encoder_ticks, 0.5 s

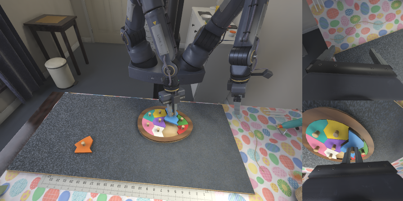R joints -40 51 -9 113 -47 15 49, 417 36 64, 26 14 -96, -47 88 0, 13. L joints -13 20 -22 125 -59 35 106, 385 329 134, 16 32 -93, 91 -42 0, 110. Torso joints 500. Base. Camera 870 -42 593, -71 -4 -71, -8 100 3
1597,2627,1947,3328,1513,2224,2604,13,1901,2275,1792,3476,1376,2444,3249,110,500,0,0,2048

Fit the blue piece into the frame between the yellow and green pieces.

1585,2657,1925,3324,1507,2195,2618,0,1901,2275,1792,3476,1376,2444,3249,110,500,0,0,2048
